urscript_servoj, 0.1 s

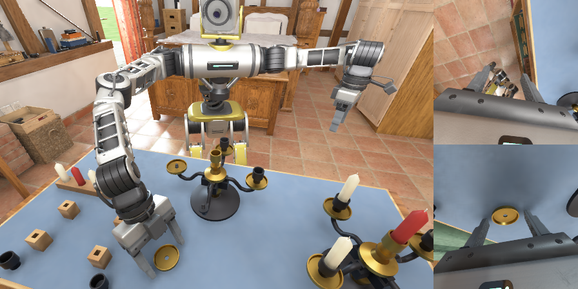R joints 90 25 -108 44 117 -57 144, 659 -200 29, 27 31 -91, -75 66 0, 76. L joints 113 75 -98 114 -79 100 -100, 371 340 166, 0 0 -100, 66 -75 0, 67. Torso joints 350. Base. Camera 889 -120 488, -80 10 -59, 12 99 1
servoj([1.5674, 0.4361, -1.8775, 0.7691, 2.0448, -1.0030, 2.5083]) # right
rq_move(79) # right
servoj([1.9752, 1.3071, -1.7186, 1.9842, -1.3754, 1.7525, -1.7388]) # left
rq_move(100) # left
set_torso([0.350])
set_base([0.000, 0.000, 0.0000])

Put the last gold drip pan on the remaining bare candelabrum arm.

rq_move(170) # right
set_base([0.000, 0.000, -0.0002])
